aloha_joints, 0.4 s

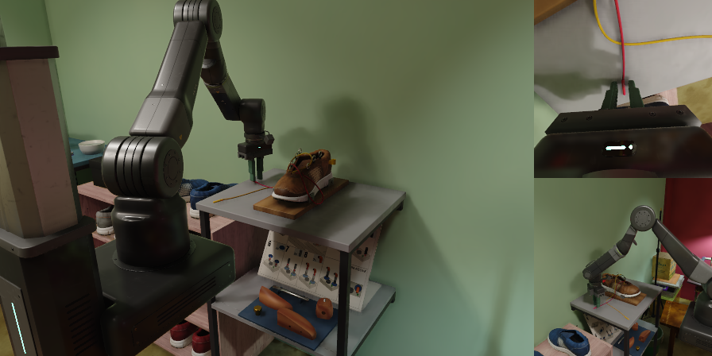R joints -22 57 71 0 52 129, 631 156 823, 0 0 -100, -96 29 0, 19. Torso joints 451. Base. Camera -422 -623 1253, 78 54 -32, 57 -82 -3
[-0.377, 0.994, 1.237, -0.004, 0.911, 2.246, 0.17, 0.451, 0.000, 0.000, 0.000]

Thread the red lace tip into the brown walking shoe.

[-0.362, 0.978, 1.257, -0.004, 0.908, 2.231, 0.17, 0.451, 0.000, 0.000, 0.000]
